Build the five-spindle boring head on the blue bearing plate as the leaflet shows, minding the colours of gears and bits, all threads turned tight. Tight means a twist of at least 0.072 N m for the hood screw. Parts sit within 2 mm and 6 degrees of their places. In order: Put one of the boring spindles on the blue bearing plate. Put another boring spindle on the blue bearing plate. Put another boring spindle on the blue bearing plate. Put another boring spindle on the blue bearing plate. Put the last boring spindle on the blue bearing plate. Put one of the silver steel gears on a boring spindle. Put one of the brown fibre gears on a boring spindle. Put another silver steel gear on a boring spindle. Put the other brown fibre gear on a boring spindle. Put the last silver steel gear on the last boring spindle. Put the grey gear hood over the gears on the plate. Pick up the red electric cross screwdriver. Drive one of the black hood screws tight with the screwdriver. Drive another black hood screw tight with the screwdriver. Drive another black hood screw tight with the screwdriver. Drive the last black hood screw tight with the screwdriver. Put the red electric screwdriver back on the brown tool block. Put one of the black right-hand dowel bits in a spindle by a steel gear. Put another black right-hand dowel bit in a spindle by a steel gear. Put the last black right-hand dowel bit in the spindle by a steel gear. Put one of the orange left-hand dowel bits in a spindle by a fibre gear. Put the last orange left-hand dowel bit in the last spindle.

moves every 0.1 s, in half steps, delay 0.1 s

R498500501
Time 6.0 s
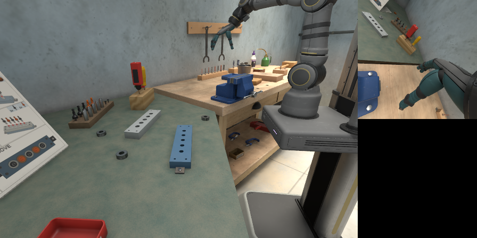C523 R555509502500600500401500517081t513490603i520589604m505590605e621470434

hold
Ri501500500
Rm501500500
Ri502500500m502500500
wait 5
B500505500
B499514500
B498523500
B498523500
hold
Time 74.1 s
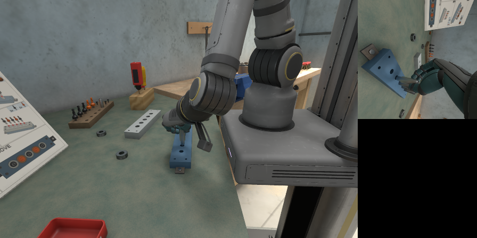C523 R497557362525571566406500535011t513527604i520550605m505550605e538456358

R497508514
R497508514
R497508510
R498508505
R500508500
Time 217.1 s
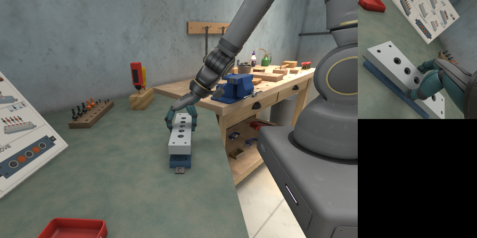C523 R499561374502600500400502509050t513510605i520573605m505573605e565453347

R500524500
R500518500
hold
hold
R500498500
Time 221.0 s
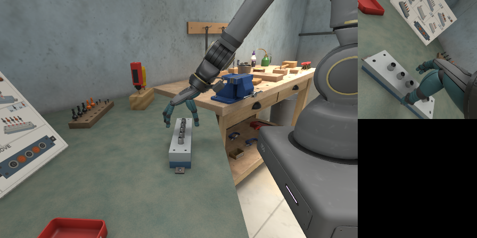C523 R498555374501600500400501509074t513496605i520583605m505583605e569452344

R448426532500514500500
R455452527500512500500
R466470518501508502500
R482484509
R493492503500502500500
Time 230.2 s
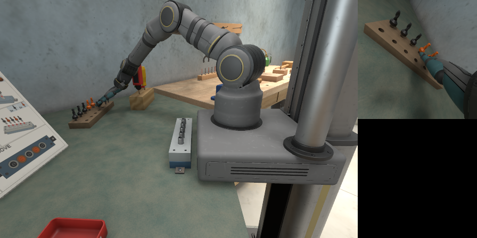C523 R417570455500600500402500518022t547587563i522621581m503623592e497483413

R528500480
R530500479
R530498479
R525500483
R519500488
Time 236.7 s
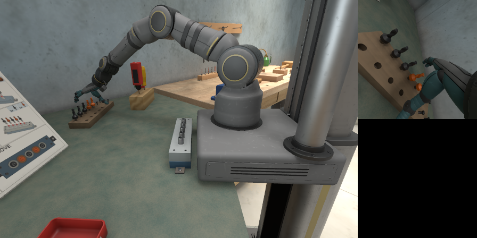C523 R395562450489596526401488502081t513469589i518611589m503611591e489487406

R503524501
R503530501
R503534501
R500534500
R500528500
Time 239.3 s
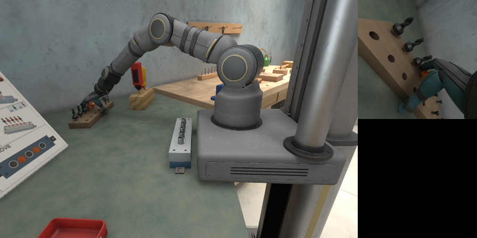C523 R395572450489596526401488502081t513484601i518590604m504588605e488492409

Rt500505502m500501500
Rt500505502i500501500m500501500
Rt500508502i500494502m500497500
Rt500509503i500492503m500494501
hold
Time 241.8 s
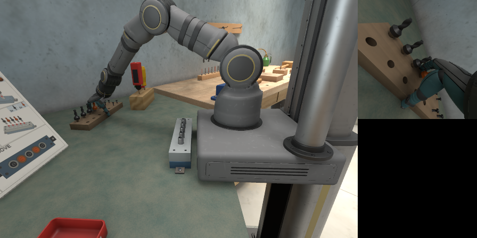C523 R403571444496596528404488527081t510492604i517588605m503587605e485483394

Rt506517503i499486503m500490500
Rt502506501i500496501m500497500
Rt500499500i500501500m500501500
Rt500499500i500501500m500502500
Rt500499500i500502499m500502500
Rt501499500i500502499m500502499
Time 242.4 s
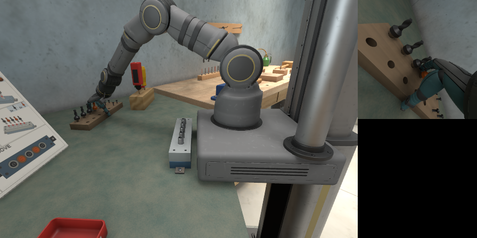C523 R403572444496596528405488527081t510490603i517589604m503589605e485483394

Rt501496499i500505497m500505497
Rt503489494i501511492m500511493
Rt505484490i502518486m500511493
Rt500485489i501517486m500516489
Rt499490491i500511491
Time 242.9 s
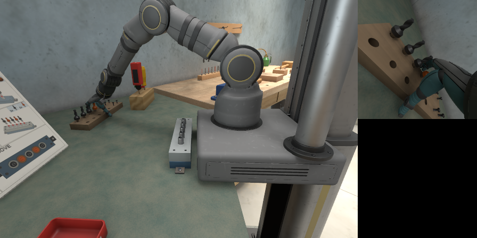C523 R403572444496596528405488528081t512478598i517600598m503599599e485483393

Ri500504497
hold
Rt501499499
Rt502500500i500499501
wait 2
R500494500
R500486500
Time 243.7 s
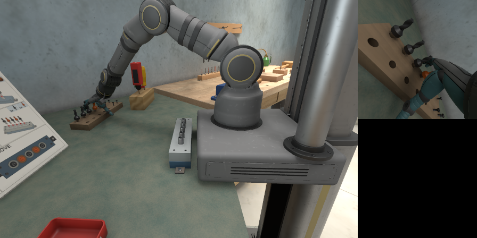C523 R403572444496596528405488528081t513469589i518610590m503611591e485483393

R500472500
R500462500
R500464500
R500472500
hold
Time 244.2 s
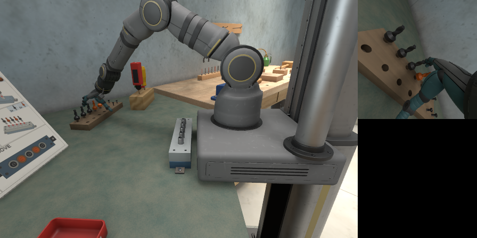C523 R403566444496596528405488528081t513469589i518610590m503611591e486480391

R501494502
hold
hold
Ri500499501
Rt500504504i501495505m501497502
Rt500510509i502491509m501490508
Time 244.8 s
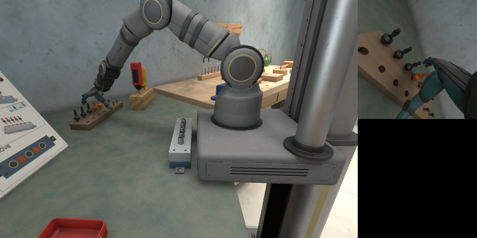C523 R403565444496596528405488528081t513469589i518609590m503611591e487479390

Rt502515511i502485511m502483511
Rt501516510i501485509m501483511
Rt501512506i501488506m501488507
Rt499507503
hold
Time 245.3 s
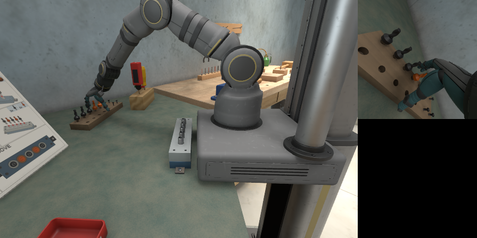C523 R403565444496596528405488528081t514488603i520591603m505592605e487480390

hold
Rt499500500
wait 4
R500498500t500503501i500498501m500499500
R500490500t500510501i500491501m500493500
R502478504t500511501i500485501m500488500
R505460511t500512500m500488500
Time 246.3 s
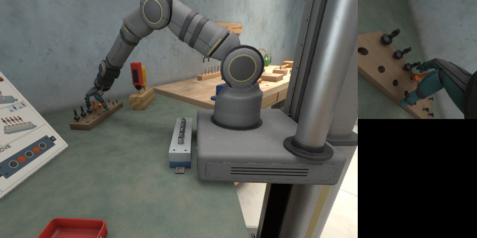C523 R403564444496596528405488528077t513495605i520583606m505586605e487479390

R508446525498504501500t500511500i500489500m500488500
R516448543490520502500t500512500i500488500m500488500
R521458561482542503500t500513500i500488500m500488500
R527474582476558504500t500512500i500495500m500488500e471534482
R532484593474566504500t500510500i500505500m500488500e465548495
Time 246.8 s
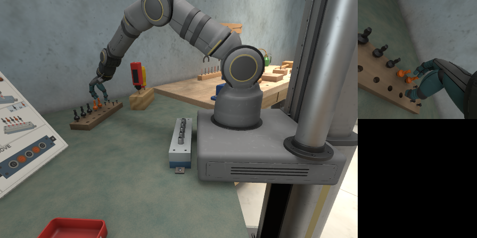C523 R407554452499598522410489543040t513513605i520564605m505567605e488477389

R533492597474566506500i500503500m500492500e469554515
R533498590474562506500t500506499i499491499m500498499e475554530
R529506575478550505500t500500499i500497500m500498500
R522512558484536504500t500503500i500494500m500497500
R515516537492520501500i500495500
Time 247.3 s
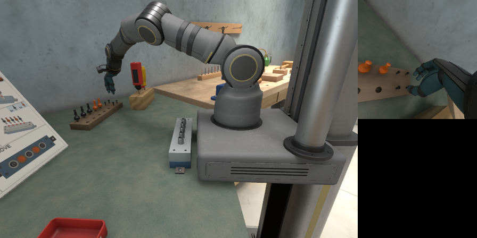C523 R413553470501600502439499579026t513522604i520562605m505558605e482488392

R509518522498510501500i500495500
R505512511i500495500
Rt501509498i499496499m500495499
Rt499500500i500498500m500499500
Rt500499500i500499500m500501500
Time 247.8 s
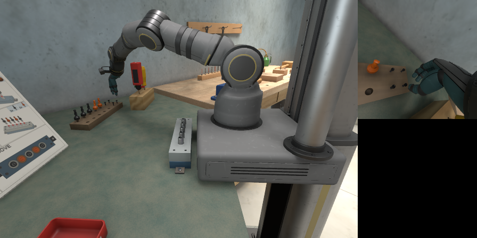C523 R415556474500600500444500583014t513527604i520555605m505553605e481492395

hold
hold
hold
R500510500
R500522500
R502540499
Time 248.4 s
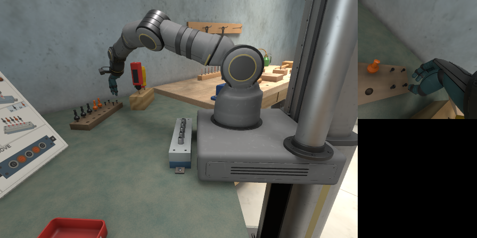C523 R415557474500600500444500583017t513525604i520555605m505555605e481492395

R502550499
R502548499
R500538500
R500522500
hold
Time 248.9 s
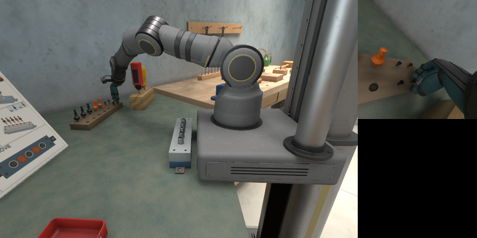C523 R415566474500600500444500583017t513525604i520555605m505555605e480496396

hold
hold
Rt500504500i500496500m500496500
hold
Ri500495500m500496500
Rt500503500i500495500m500495500
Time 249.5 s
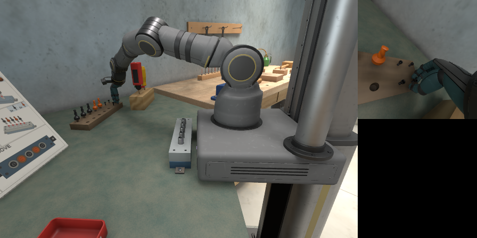C523 R415567474500600500444500583012t513527604i520552605m505552605e480496396

Rt500503500i500496500
Rt500502500i500499500m500499500
Rt500502499i500498499m500499499
Rt499501500i500499500m500499500
Rt500501500i500499500m500499500
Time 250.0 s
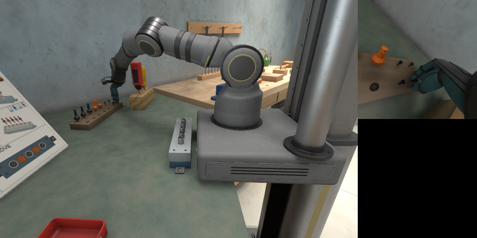C523 R415567474500600500444500583004t513531604i520547605m505548605e480496396

Rt500501500
Rt500502500i500499500m500499500
Rt500499500m500500501
Rt500502500i500499500m500499500
Rt500500501i500501500
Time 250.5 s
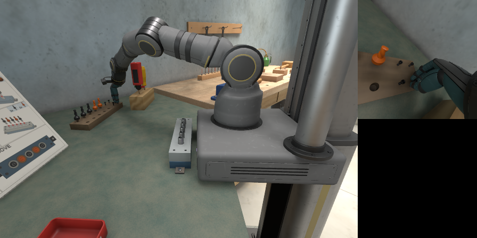C523 R415567474500600500444500583002t513532604i520546605m505547605e480496396

Ri500501500
hold
hold
Rm500501500
R500498500
R500494500
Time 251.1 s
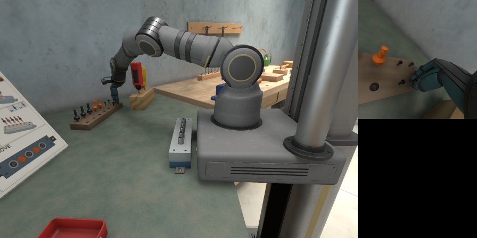C523 R415567474500600500444500583002t513532605i520547605m505547605e480496396

R500488500
R501484502
R501480502
R501474502
R500470500
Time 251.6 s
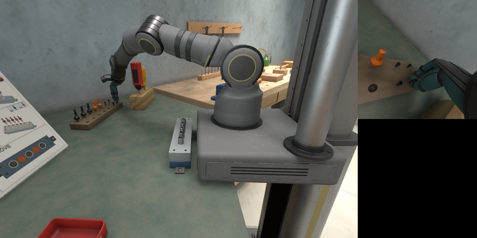C523 R415564474500600500444500583002t513532605i520547605m505547605e480495396

R500470500
R500464500
R500454500
R500436500
R499412498
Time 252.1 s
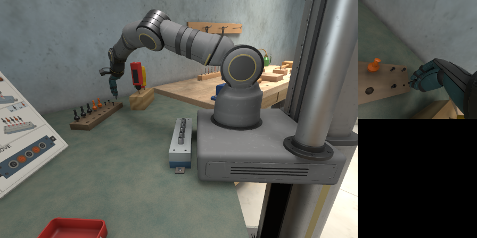C523 R415556474500600500444500583002t513532605i520547605m505547605e481492396

R501392497
R502378499
R502372499
R502370499
R502378499
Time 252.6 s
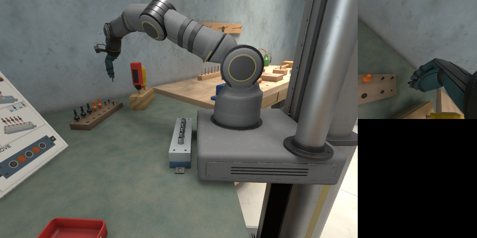C523 R415534474500600500444500583002t513532605i520547605m505547605e485485395

R502392499
R503416501
R502442499
R500466500
hold
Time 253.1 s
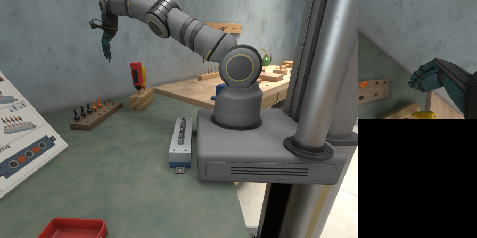C523 R416511474500600500444500583002t513532605i520547605m505547605e488483401

hold
hold
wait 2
B497501500
B486503500
B471507500
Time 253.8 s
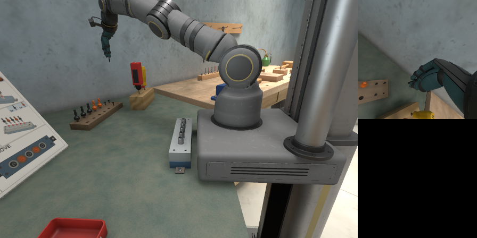C523 R416511474500600500444500583002t513532605i520547605m505547605e489484402

B457510500
B447512500
B440514499
B439514499
B444513499
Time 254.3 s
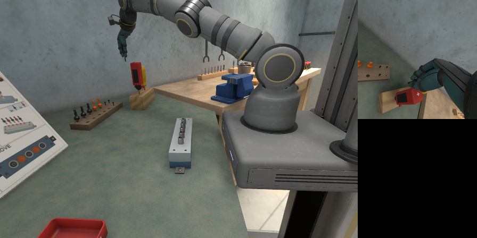C523 R440511466500600500444500583002t513532605i520547605m505547605e509484395

B453511500
R496502502 B465508500
B481505500
B490498500
B489487500
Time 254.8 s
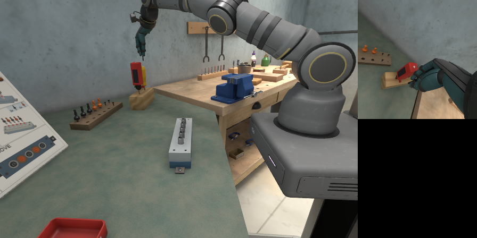C523 R458510460500600500444500583002t513532605i520547605m505547605e530484388

B482478499
B480476499
B485484499
hold
hold
